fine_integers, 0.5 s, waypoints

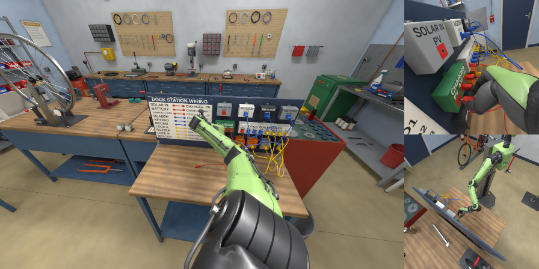R 363 -747 216, 22 -67 -71, -96 -28 -4, 2, tips 16 34 124, 16 58 125, 7 45 63, -10 43 55. Base. Head -60 36. Camera 94 -76 702, 41 -70 -58, -86 -50 0
36323,-74734,21567,20383,-15514,8768,245,1555,3394,12391,1577,5785,12545,657,4494,6259,-1006,4296,5515,0,0,0,-10440,6199

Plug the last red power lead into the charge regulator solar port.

36464,-75230,21627,20402,-15656,8873,30,1707,4519,12065,1741,4506,12104,648,4497,6193,-1008,4289,5513,2,-2,1,-10434,6199
